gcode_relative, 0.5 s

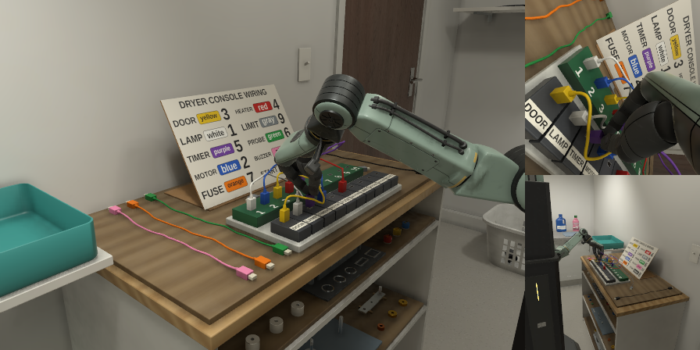R 209 -533 951, -52 4 -85, -8 -100 0, 0, tips 20 47 148, 22 65 150, 8 53 79, -13 50 71. Base. Camera 949 -103 1267, -76 -57 -32, -60 80 0

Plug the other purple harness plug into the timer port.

G91 G1 X-1.4 Y-0.2 Z-9.2 A-2.9 B0.1 C0.0 S0.0
M100 (middle) 0.0 1.5 -1.6
M100 (ring) 0.0 1.1 -2.3
